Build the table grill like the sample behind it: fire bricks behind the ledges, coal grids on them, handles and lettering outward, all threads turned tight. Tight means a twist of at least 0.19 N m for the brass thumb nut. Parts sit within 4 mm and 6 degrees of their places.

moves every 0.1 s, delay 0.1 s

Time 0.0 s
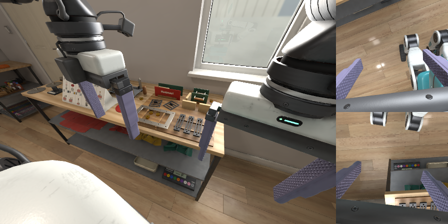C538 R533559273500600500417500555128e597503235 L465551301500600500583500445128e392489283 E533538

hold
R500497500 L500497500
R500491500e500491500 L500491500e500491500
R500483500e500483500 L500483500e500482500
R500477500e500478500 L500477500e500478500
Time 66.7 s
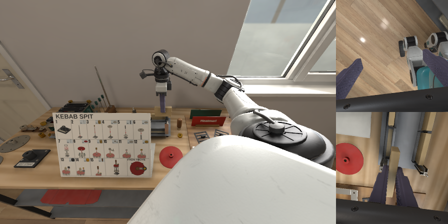C538 R491593372500600500503500600015e557549345 L421551199500600500562500578128e432489125 E448538

R486506495
R495505498
hold
hold
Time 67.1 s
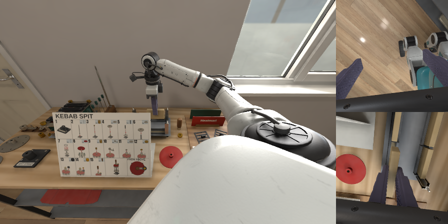C538 R483595370500600500502500600015e551550346 L421550199500600500562500578128e432489125 E448538

hold
R500504499
R500510499501500501500
R501520499
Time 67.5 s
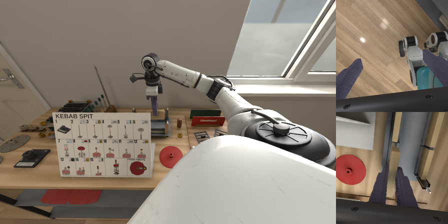C538 R483597369500600500502500600015e551550346 L421550199500600500562500578128e432489125 E448538

R501528499
R500531500
R499530500
R500524500
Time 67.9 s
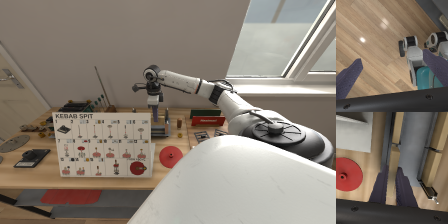C538 R483611369500600501502499600015e554554345 L421550199500600500562500578128e432489125 E448538

R500516500
R500507500
hold
hold
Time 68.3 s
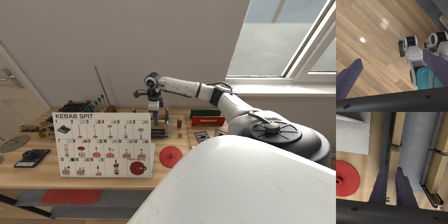C538 R483615369500600501502499600015e554555344 L421550199500600500562500578128e432489125 E448538

R500499500
R500500500
R500501500500500499500
R500502501501500499500
R500503500
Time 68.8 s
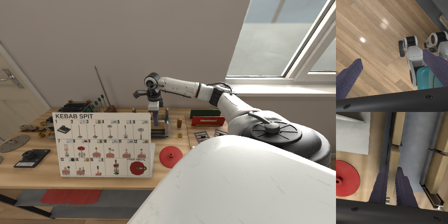C538 R483616369500600501502499600015e554555344 L421550199500600500562500578128e432489125 E448538

R500505500
R500505500
R500505500
R500505499
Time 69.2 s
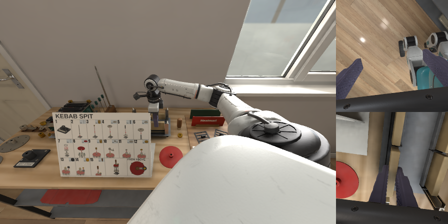C538 R483618369500600502502498600015e554556344 L421550199500600500562500578128e432489125 E448538

R500504500
R500504500
R500505500
R500505500
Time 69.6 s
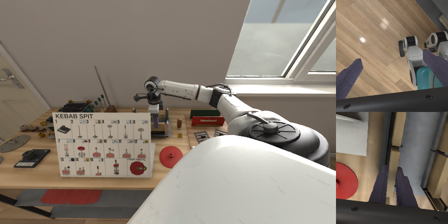C538 R483621369500600502502498600015e554557344 L421550199500600500562500578128e432489125 E448538

R500504500
R500504500
R500505500
R500504500
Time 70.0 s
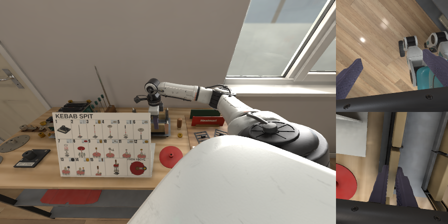C538 R483623369500600502502498600015e554557344 L421550199500600500562500578128e432489125 E448538

R500503500
hold
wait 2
R501502500500500499510
hold
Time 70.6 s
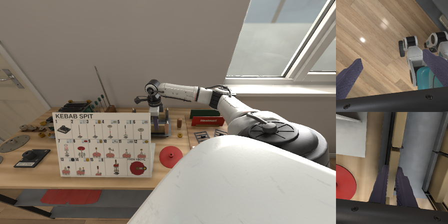C538 R483623369500600502502498600015e554558344 L421550199500600500562500578128e432489125 E448538

hold
hold
R500497500
R499492500
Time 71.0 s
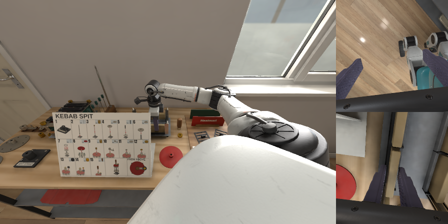C538 R483624369501600502502498600025e554558344 L421550199500600500562500578128e432489125 E448538

R499482500
R500469499499500500500
R503460499
R508459499499501500500
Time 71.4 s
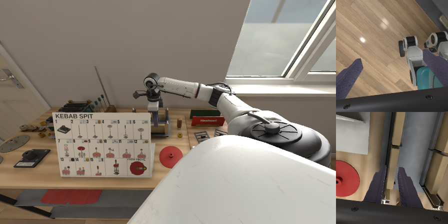C538 R483614369501600501502499600025e553556344 L421550199500600500562500578128e432489125 E448538

R520468499498503500496
R534484498499505500500
R546496497500506500500
R551501496499506500500
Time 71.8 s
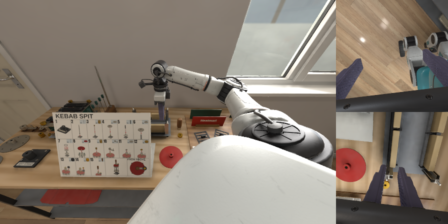C538 R494603368500600501507499600025e561550344 L421550199500600500562500578128e432489125 E448538

R552503496499506500500
R553504496499507500500
R553504496499507499500
R553504497500507499500
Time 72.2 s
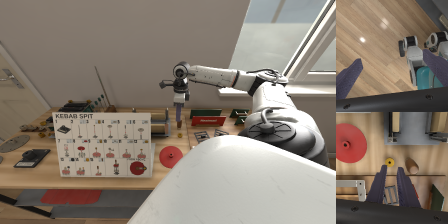C538 R517604367500600500518500598021e582540335 L421550199500600500562500578128e432489125 E448538

R553504497500506500500
R553503496500506500500
R553503496500507500500e524475467
R553504497499507500500
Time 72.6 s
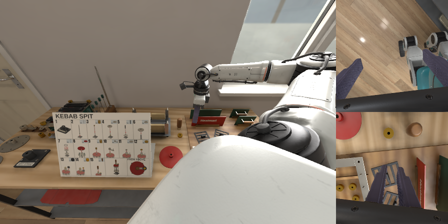C538 R544606364500600500529500596021e600522317 L421550199500600500562500578128e432489125 E448538

R553504497499507500500
R553503497500507499500
R553503497500507499500
R553504497500506500500e511493474
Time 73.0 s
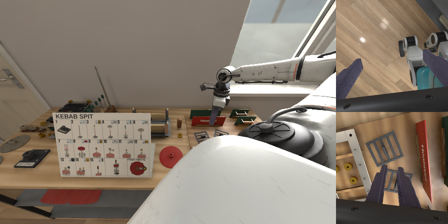C538 R564607363500600500537500593021e605516307 L421551199500600500562500578128e432489125 E448538

R546509497500505500500e509498480
R535517497500504499500e505501490
R522527498500503499500
R509535500
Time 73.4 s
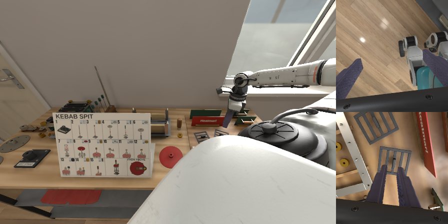C538 R583615362500600500545500589021e608515299 L421550199500600500562500578128e432490125 E448538

R502535500
R500527500
R500515500
R500505500
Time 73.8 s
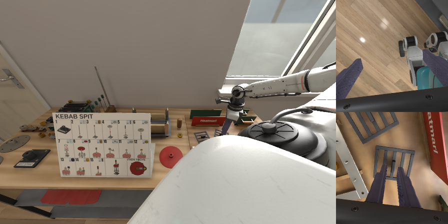C538 R584626361500600500545500589021e607518303 L421550199500600500562500578128e432489125 E448538

hold
hold
R500504501
R500508502
R500514502500499500500
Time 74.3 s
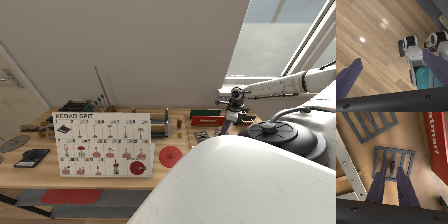C538 R584628362500600500545500589021e607518304 L421550199500600500562500578128e432489125 E448538

R500517502
R499514501
R500508500
hold
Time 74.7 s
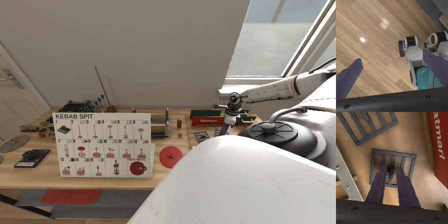C538 R583634362500600500544500590021e606520307 L421550199500600500562500578128e432489125 E448538

R500501500
R499500500500500501479
R500500500
hold
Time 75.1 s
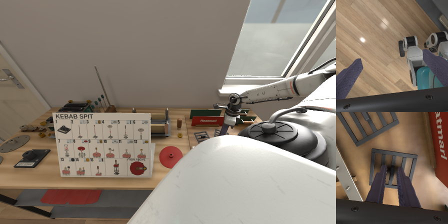C538 R583635362500600500544500590021e606521308 L421550199500600500562500578128e432489125 E448538

hold
hold
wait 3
R499495500e502501497
R499488501e504500493
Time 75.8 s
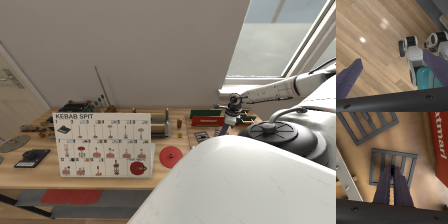C538 R584635362500600500544500590007e606521307 L421550199500600500562500578128e432489125 E448538

R500474501
R501461500
R499452499
R495451500500498500500
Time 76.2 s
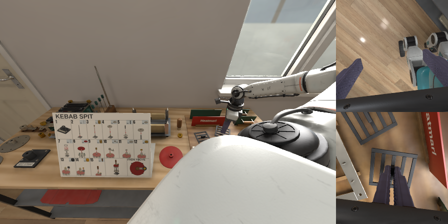C538 R583624363500600500544500590007e608518303 L421550199500600500562500578128e432489125 E448538

R484462502500492500500
R470475505500487500500
R458486507500481499500e494509519
R450494508499477500500
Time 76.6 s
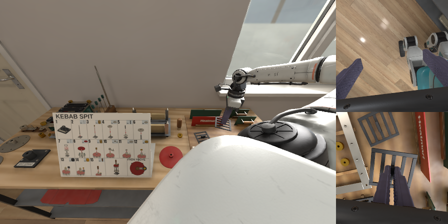C538 R574606364500600500530499595007e607515302 L421550199500600500562500578128e432489125 E448538

R447497508500476500500
R447497508500476500500
R446497508500476501500
R446497509500476501500
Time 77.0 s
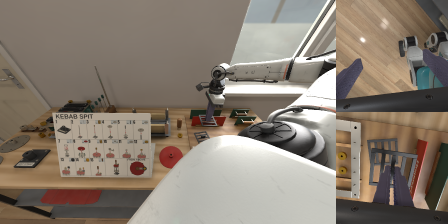C538 R554605367501600500498500600007e602520313 L421551199500600500562500578128e432489125 E448538

R447497509500476500500
R447497508500475500500
R447497508501476501500
R447496509501476501500
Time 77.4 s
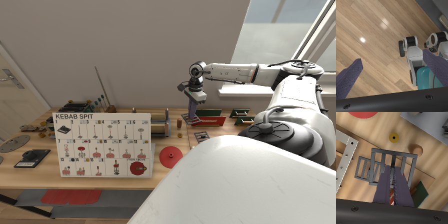C538 R527604372501600500457501590007e587536331 L421551199500600500562500578128e432489125 E448538

R447496509500476500500
R446497508500476500500
R446497508501476500500e451520519
R447496508501476500500
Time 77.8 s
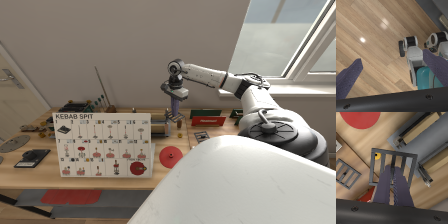C538 R507603375501600499431501572007e572546340 L421551199500600500562500578128e432489125 E448538

R447496509500475501500
R446497508500475501500
R446497508501476500500
R447497508501476500500
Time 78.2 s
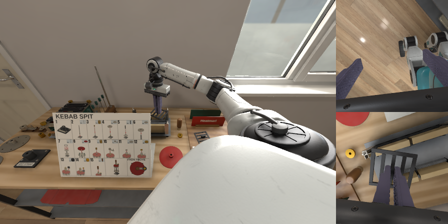C538 R483601379500600499409501541007e548551346 L421550199500600500562500578128e432489125 E448538

R451499508501477501500
R457502508501480501500
R470506506501487501500
R484508503501493501500
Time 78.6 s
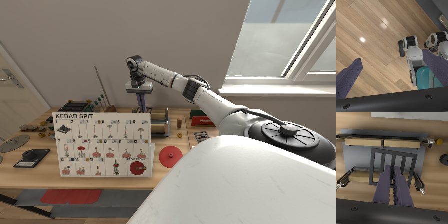C538 R462601382501600500400501508007e524549345 L421551199500600500562500578128e432489125 E448538

hold
R499502501
hold
hold
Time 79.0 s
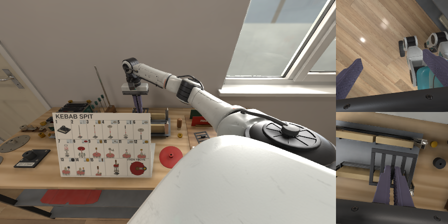C538 R457603383500600500400500502007e520549344 L421550199500600500562500578128e432489125 E448538

R501503499499500500500
R501508499498500500500
R501516499
R501523499499500499500
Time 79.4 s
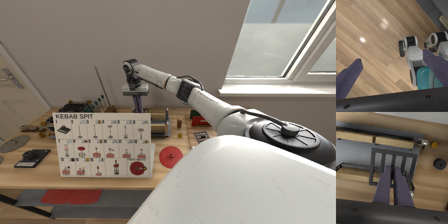C538 R458605383500600499400500502007e520549344 L421551199500600500562500578128e432489125 E448538

R501523500
R500520500
R500515500
R500513500
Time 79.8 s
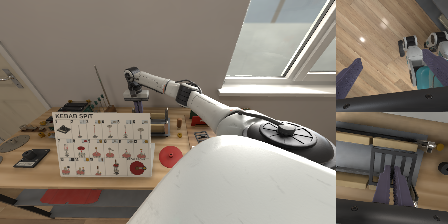C538 R458615383501600498400501502007e520553343 L421551199500600500562500578128e432489125 E448538

R500513500
R500514500
R500513500
R500511500
